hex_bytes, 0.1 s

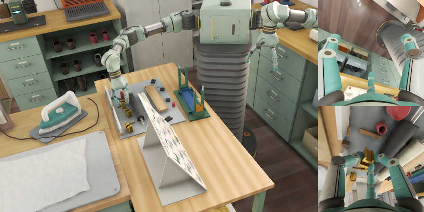R -263 913 1301, 17 97 -17, 98 -15 15, 20, tips 0 -29 147, 11 6 148, -11 6 147. L 448 721 1282, 0 100 0, -97 0 23, 142, tips 0 82 147, 71 -41 147, -71 -41 147. Base. Camera 1875, -5 59 80, 100 9 0

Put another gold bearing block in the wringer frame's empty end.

8058AD77E7F5815721F6F800800800800800800800800800800800800800800800000800800800800800800800800800800800800
